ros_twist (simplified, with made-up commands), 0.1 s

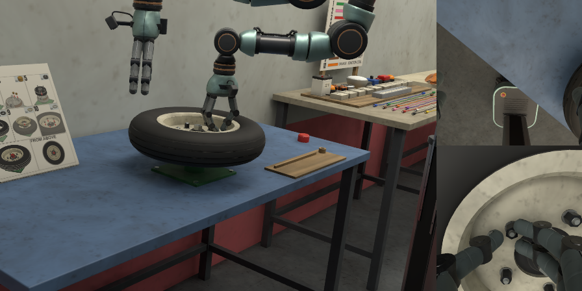R 460 -254 146, 0 0 -100, 91 42 0, 10, tips 0 -15 145, 12 13 146, -12 13 147. L 638 91 314, 0 0 -100, 0 -100 0, 126, tips 0 75 145, 12 -74 147, -12 -74 147. Base. Camera 506 1303 528, -3 -96 -27, -100 1 9

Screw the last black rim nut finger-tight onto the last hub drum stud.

right_twist: {linear: {x: 0.004, y: -0.005, z: 0.000}, angular: {x: 0.01, y: 0.00, z: 2.10}}
right_gripper: {position: 0.010}
right_thumb: {thumb_x: 0.000, thumb_y: 0.000, thumb_z: 0.000}
right_index: {index_x: 0.000, index_y: 0.000, index_z: 0.000}
right_middle: {middle_x: 0.000, middle_y: 0.000, middle_z: 0.000}
left_twist: {linear: {x: 0.000, y: 0.000, z: 0.000}, angular: {x: 0.00, y: 0.00, z: 0.00}}
left_gripper: {position: 0.126}
left_thumb: {thumb_x: 0.000, thumb_y: 0.000, thumb_z: 0.000}
left_index: {index_x: 0.000, index_y: 0.000, index_z: 0.000}
left_middle: {middle_x: 0.000, middle_y: 0.000, middle_z: 0.000}
cmd_vel: {linear: {x: 0.000, y: 0.000}, angular: {z: 0.00}}
